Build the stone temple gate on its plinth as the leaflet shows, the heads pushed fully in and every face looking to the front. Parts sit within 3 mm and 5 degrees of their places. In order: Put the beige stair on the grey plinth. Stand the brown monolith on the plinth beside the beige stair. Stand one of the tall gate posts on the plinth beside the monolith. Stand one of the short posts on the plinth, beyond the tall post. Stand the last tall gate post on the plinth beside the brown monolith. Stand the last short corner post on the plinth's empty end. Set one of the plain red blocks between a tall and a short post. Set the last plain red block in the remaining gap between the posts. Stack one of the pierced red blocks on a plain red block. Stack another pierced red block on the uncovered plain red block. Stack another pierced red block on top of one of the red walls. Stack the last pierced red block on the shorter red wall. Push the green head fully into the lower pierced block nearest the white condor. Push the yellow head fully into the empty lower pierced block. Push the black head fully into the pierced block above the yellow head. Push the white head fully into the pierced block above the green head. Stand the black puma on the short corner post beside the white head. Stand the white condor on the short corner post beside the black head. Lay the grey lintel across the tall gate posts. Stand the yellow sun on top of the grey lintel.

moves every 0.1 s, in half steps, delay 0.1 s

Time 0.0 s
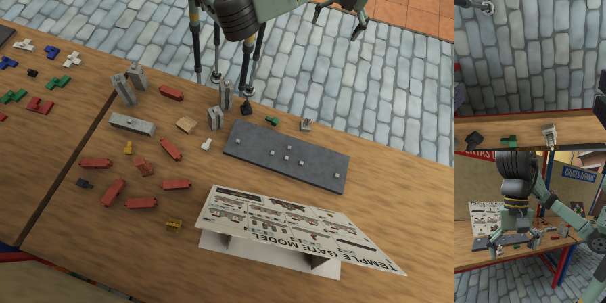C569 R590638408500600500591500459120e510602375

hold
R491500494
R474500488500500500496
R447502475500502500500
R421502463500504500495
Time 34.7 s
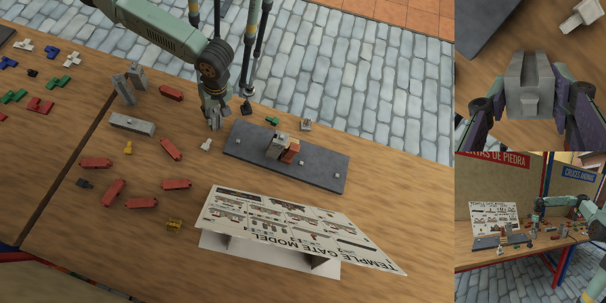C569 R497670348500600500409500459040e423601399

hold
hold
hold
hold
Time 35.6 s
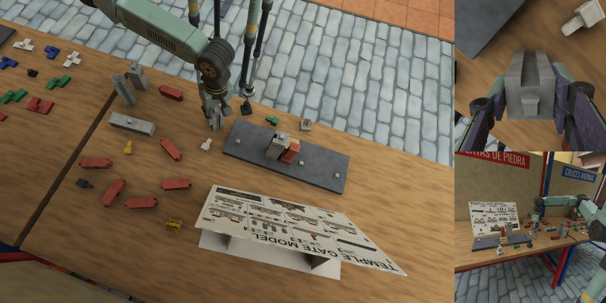C569 R498669347500600500411500455040e423601398

R546426481500452500500
R553430470500440500500
R555454460500438500500
R551490447500440500500
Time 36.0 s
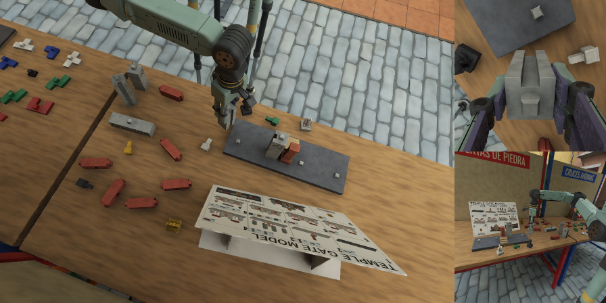C569 R507656342500600500432500426040e430598392

R544516438500444500500
R531526446500458500500
R520522461498472500500
R509512481498486500500
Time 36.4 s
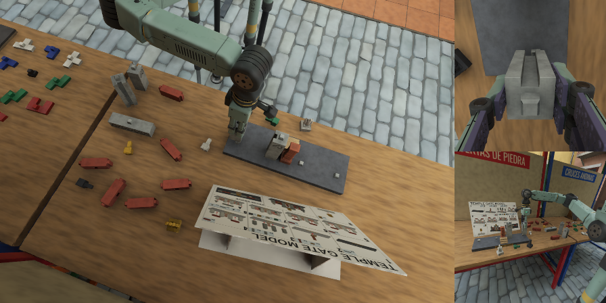C569 R516659330499600501464501407040e442603381

hold
hold
hold
hold
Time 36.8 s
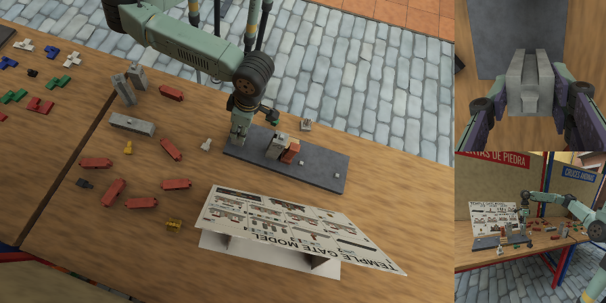C569 R516660330500600501466500406040e442604381

hold
R500500498
R500504498500498500500
R500508500
R500510502
R500510500
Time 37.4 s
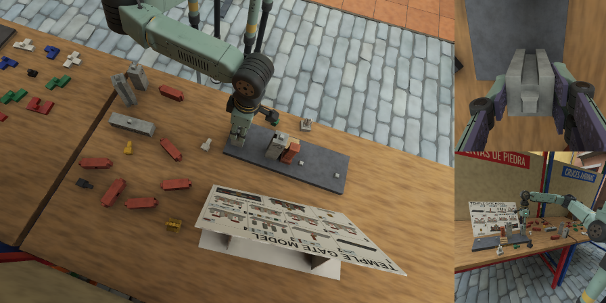C569 R516662330499600501467500406040e442605380

R500510500
R500510500
R500508500500500498500
hold
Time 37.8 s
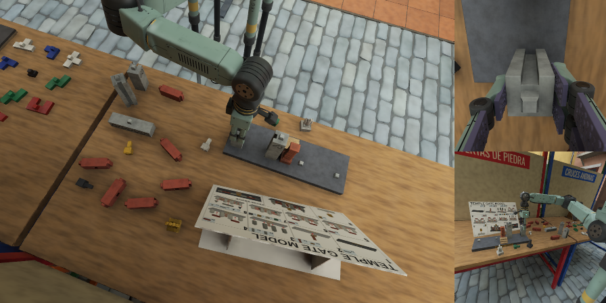C569 R516664329500600501467501406040e442606380

hold
R502504500500500500513
hold
R500502500
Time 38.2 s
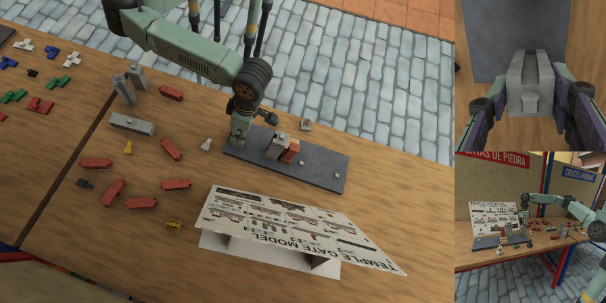C569 R516664329499600501467501406043e442606380

hold
R500496500
R500486500
R500472502
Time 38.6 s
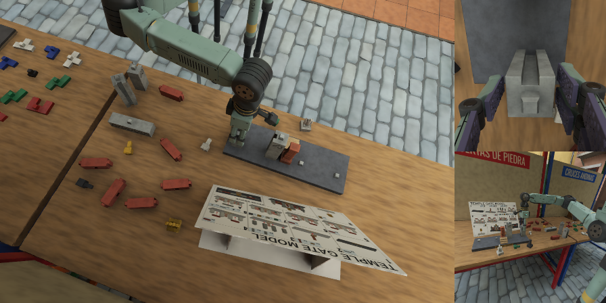C569 R516664329500600501467501406053e442606380

R495452503500502500500
R487436504500504500500
R464434512500508500500
R439446525500514500503
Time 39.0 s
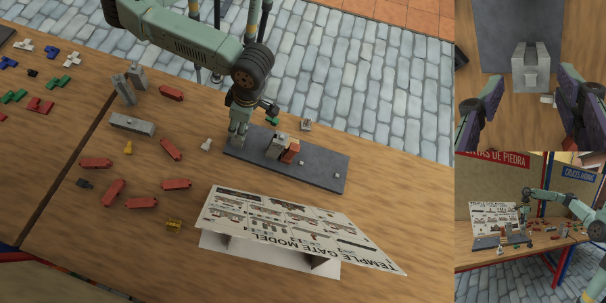C569 R514653330500600501465501406053e442601382

R411462539500522500503
R392474546500526500500
R381480550502530500500
R379480550502530500500
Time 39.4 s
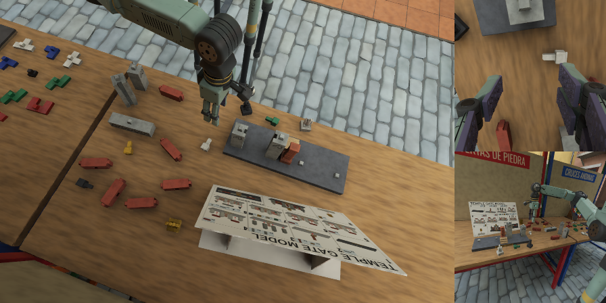C569 R495646338500600500450500413056e429597394

R381480550502530500500
R378482552502530500503e436504597
R378482552502530500500
R381482550500530500500
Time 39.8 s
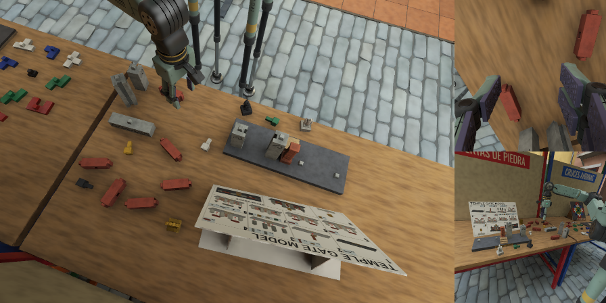C569 R467641350501600500431501428059e411597419

R383488548502528502500
R383498550502528502500
R383514548502530500500
R385528549500530500503
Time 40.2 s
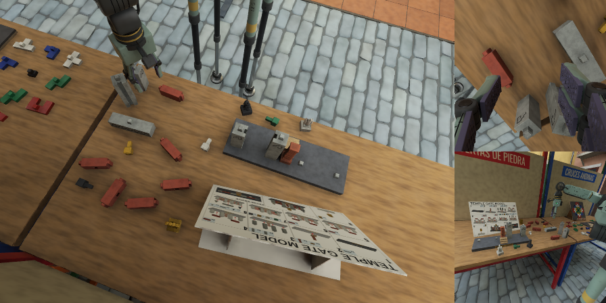C569 R446640359500600500419500441059e406598435

R392534546500528500500
R400536541500526502500
R424528531502518502500
R450520520502512502500
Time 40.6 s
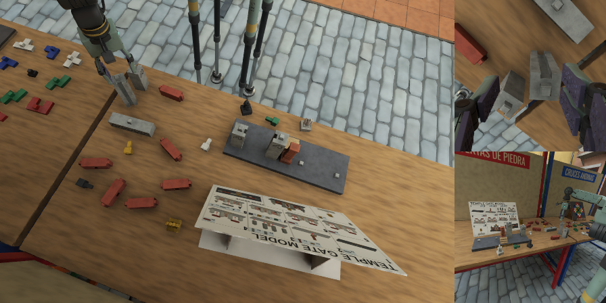C569 R424647369501600500409500459062e402603453

R476508510
R491502503
R498500500500500500500
hold
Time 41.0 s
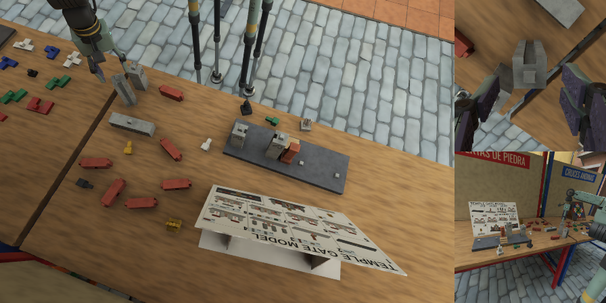C569 R420648370500600500408500462062e402605457

R500502500
R502506500
R502516498
R500528498
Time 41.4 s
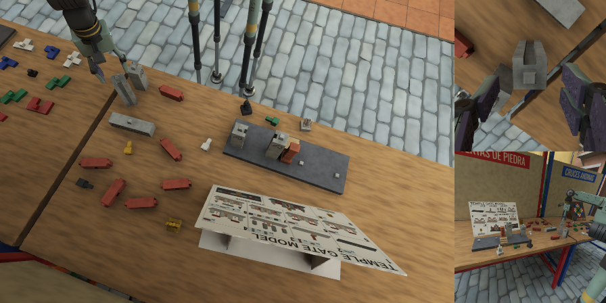C569 R420650370500600500408500462062e401605457

R500540500
R500546500
R500546500
R500538500
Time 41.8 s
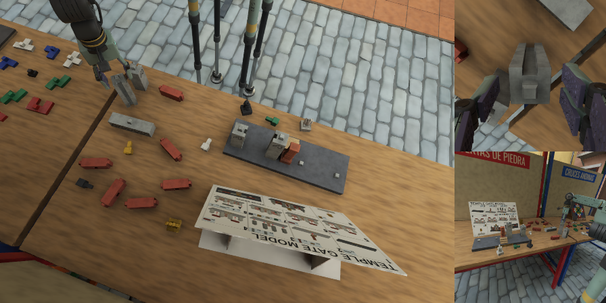C569 R420658370500600500408500462062e401609457

R500524502
R500512500
hold
R500500500
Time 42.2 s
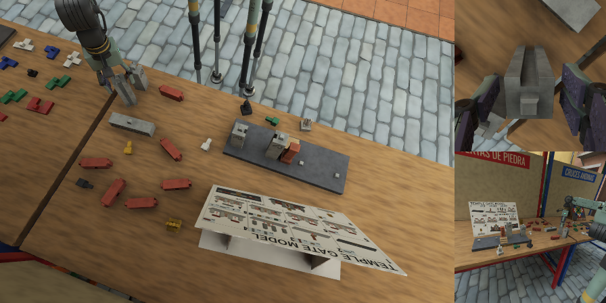C569 R420662370500600500408500462062e400611458

R500498500500500500470
hold
R500500500
hold
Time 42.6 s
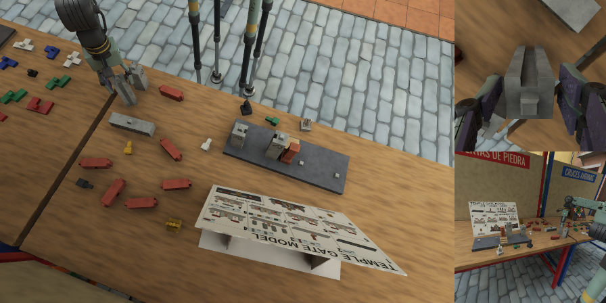C569 R420662370500600500408500462053e400611458

hold
hold
hold
hold
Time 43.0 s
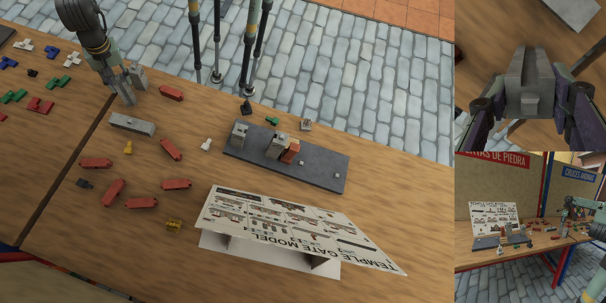C569 R420662370500600500408500462040e400611458

hold
hold
R509490491500498500500
R524476479500494500500
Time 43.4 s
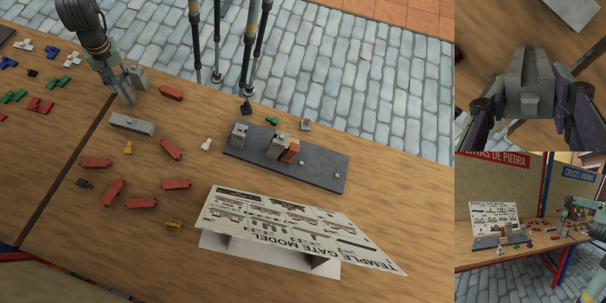C569 R420662370500600500408500462040e400611458

R546452463500490500500
R562430451500486500500
R571422447500484500500
R569428446500484500500
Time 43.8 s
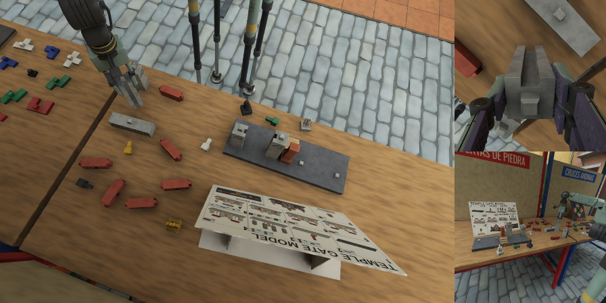C569 R431650361500600501412501453040e402604445

R555446458500486500500
R535462473498490500500
R516480488
hold
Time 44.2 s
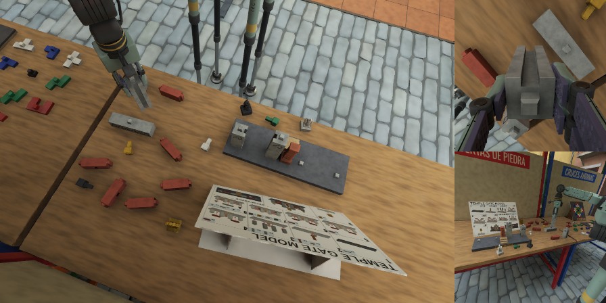C569 R440642354500600500415500447040e405599436

hold
hold
R500496500 B499502500
B495507502
B490514504
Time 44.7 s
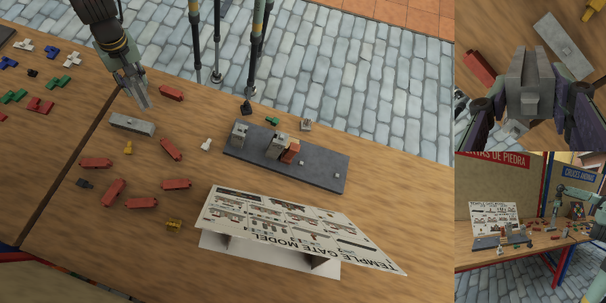C569 R440642354500600500415500447040e406599436

B485522506
B480529508
B476535509
B474538510
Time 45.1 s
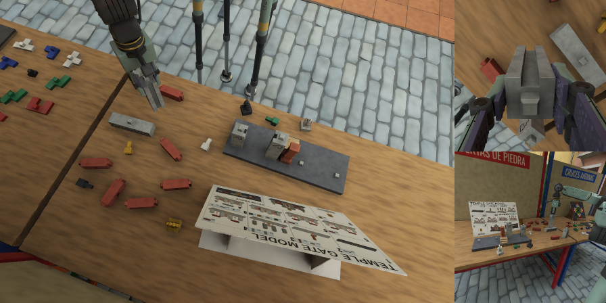C569 R455642355500600500416501445040e421599436

B473540511
B472541511
B473540511
B474538510
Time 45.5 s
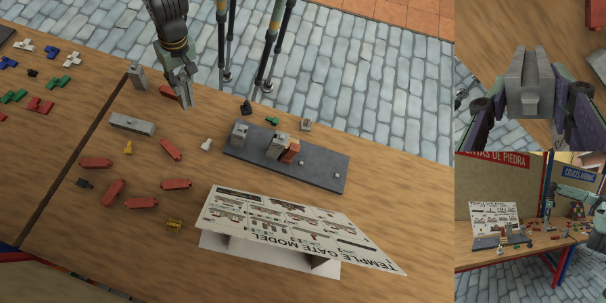C569 R479642357500600500418500443040e444599436

B477532509
B481528507
B486521505
B491513503
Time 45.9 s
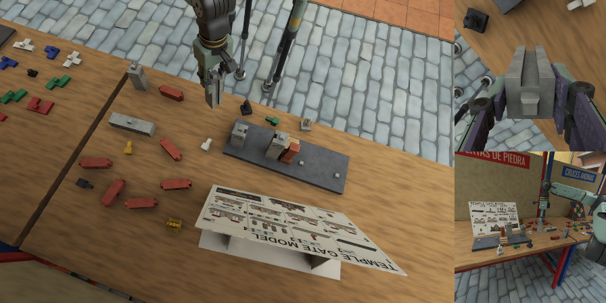C569 R499642359500600500419500441040e459599437

hold
hold
hold
hold
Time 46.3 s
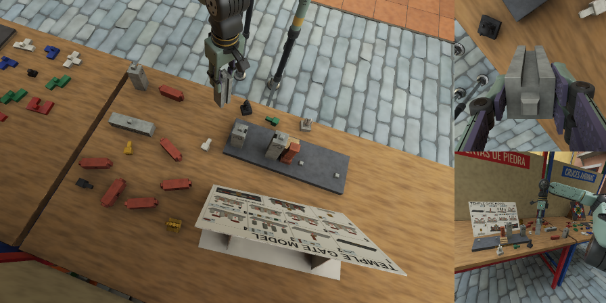C569 R502642360500600500419500441040e461599438

hold
R506488499
R516480499500498500500
R544474493500492500500
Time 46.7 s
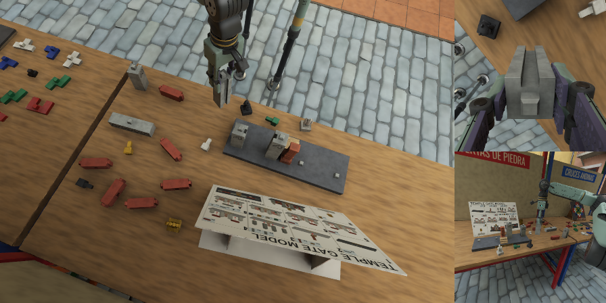C569 R502642360500600500419500441040e461599438

R573478487500488500500
R602490482500484500500
R623502479500482500500
R631506478500480500500
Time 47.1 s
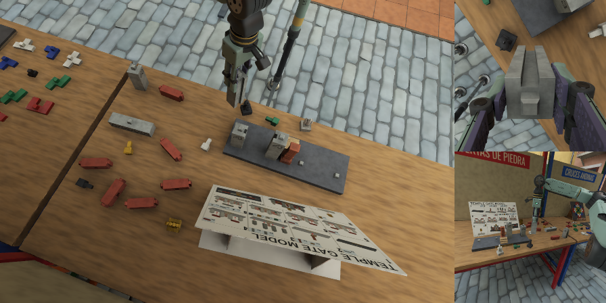C569 R516638357500600500424500435040e465596429

R631506478498480500500
R633506477498480500500
R632508474500480500500
R621506465500480498500
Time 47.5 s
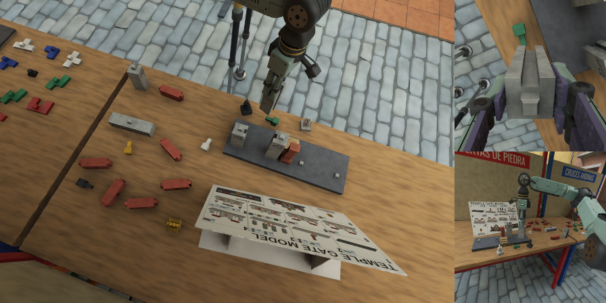C569 R546640352499600500436500423040e481593407

R611506453498480498500
R594506428498480500500
R574508406498480500500
R554512389498478500500
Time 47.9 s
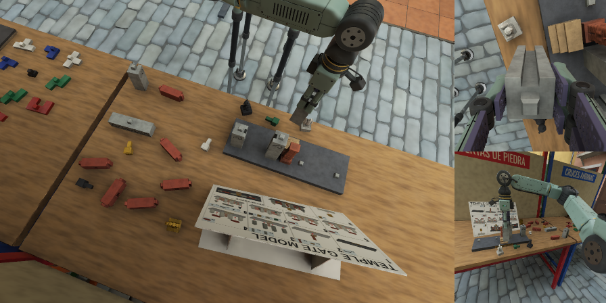C569 R568642340499600501447500415040e499594391

R536516386498480500500
R506524398498482500500
R480532412498482500500
R461532437498486500500
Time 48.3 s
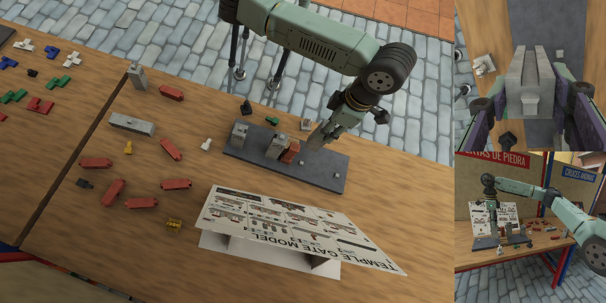C569 R574647318499600501460501408040e513600382

R464524462498490500500
R477510482
hold
hold
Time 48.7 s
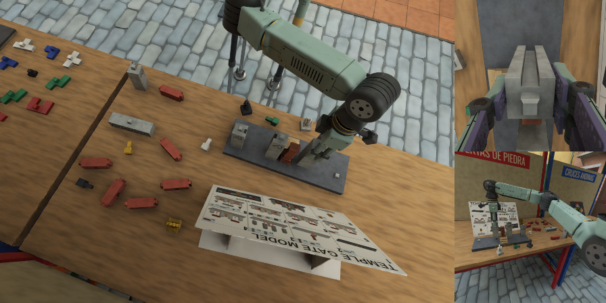C569 R568652311500600500466500406040e513603381

hold
hold
hold
R498496500
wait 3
R498498502
R498502502
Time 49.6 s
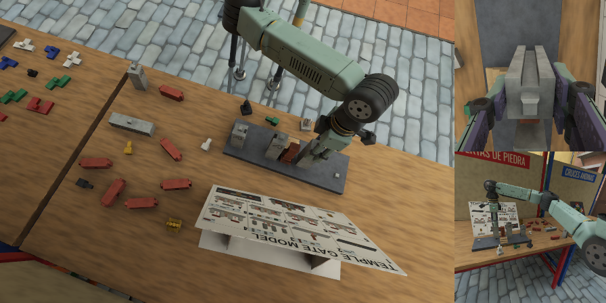C569 R568652311500600500466500406040e513603381

R498504500
R498506500
R500508500
R500508500
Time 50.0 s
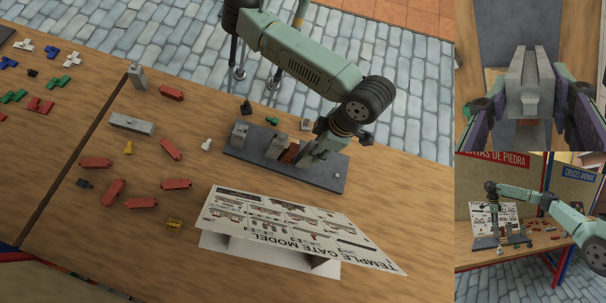C569 R567653311500600500466500406040e512603381

R500506500
R500506500
R500508500
R500508500
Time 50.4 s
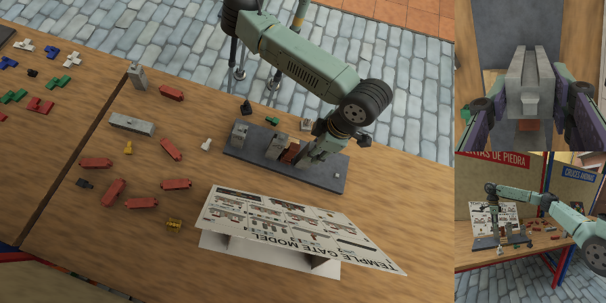C569 R567656311500600500466500406040e512605381

R500504500
hold
hold
R500500502500500500513
hold
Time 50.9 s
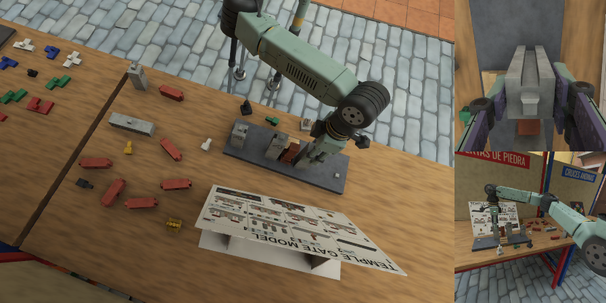C569 R567657311500600500466500406040e512605381

hold
R500500500
hold
hold
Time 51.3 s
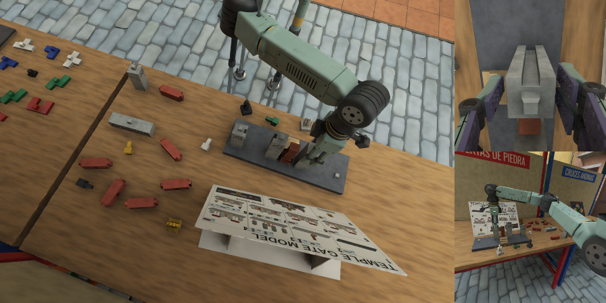C569 R567657311500600500466500406053e512605381

R500498500
R500486500
R498470500
R496450501
R487438506500504500500
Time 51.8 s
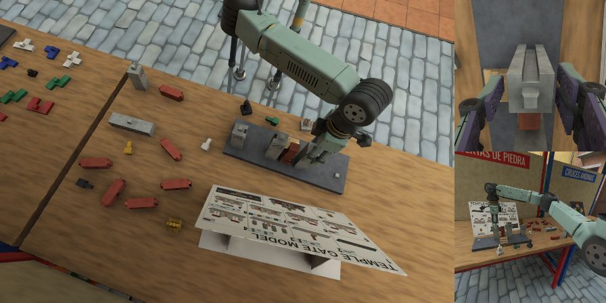C569 R567654311500600500466500406053e512604381

R461438516500510500500
R433452526500518500500
R405472536500526500500
R388486543500530500503
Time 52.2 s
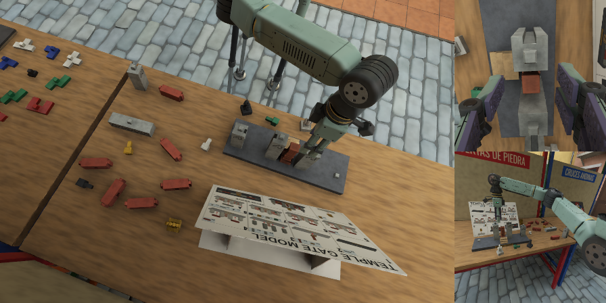C569 R560642314500600500459500409053e507598385

R377492545502532500500
R375492547502534500500
R377492547502534500500
R377492547500532500500
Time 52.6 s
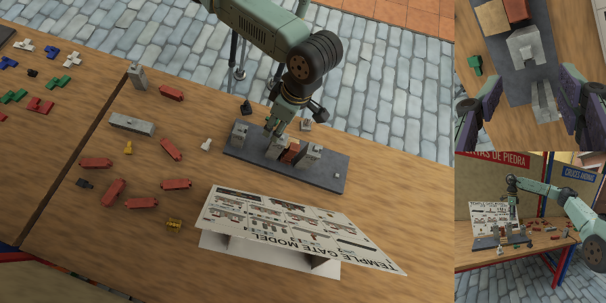C569 R532639324500600500437499422056e484595402

R375492549502532500500
R377492547502532500500
R375492547502534500500
R375492549500534500503
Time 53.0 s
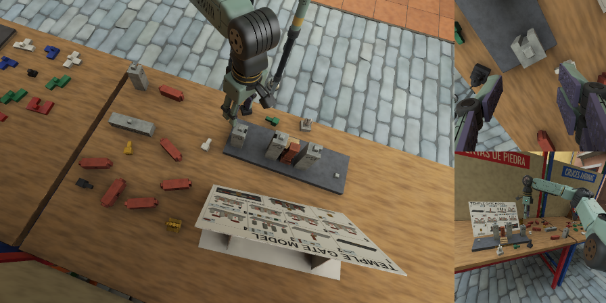C569 R507638334500600500421500439056e472594418

R379494550500534500500
R383498550502532500500
R381508558502534500500
R392518566500532500500
